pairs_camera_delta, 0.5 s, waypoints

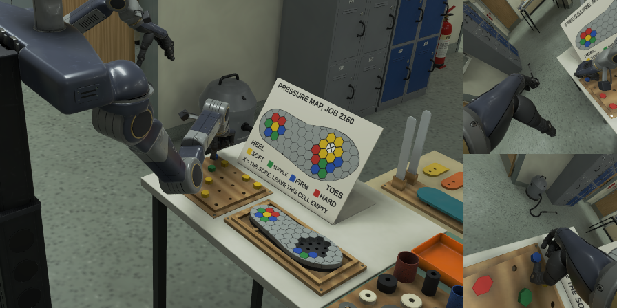R -51 2 1955, -6 87 49, 18 -47 86, 22, tips 17 21 106, 17 72 108, 7 44 74, -10 40 66, -21 39 59. L -231 -287 1850, -6 87 49, -76 28 -58, 96, tips 15 12 123, 21 -106 124, 4 -106 125, -13 -107 122, -28 -104 102. Base. Camera 1846, 6 -87 -49

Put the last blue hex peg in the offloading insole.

R: position x=+1 y=+3 z=+0 grip=-2 thumb thumb_x=+0 thumb_y=+3 thumb_z=+0 index index_x=+0 index_y=-3 index_z=-1 middle middle_x=+0 middle_y=+0 middle_z=+0 ring ring_x=+0 ring_y=+0 ring_z=+0 little little_x=+0 little_y=+0 little_z=-2 | L: position x=+0 y=+0 z=+0 rotation rx=+0.1 ry=+0.0 rz=+0.0 | base forward=+0 left=+0 turn_left=+0.0
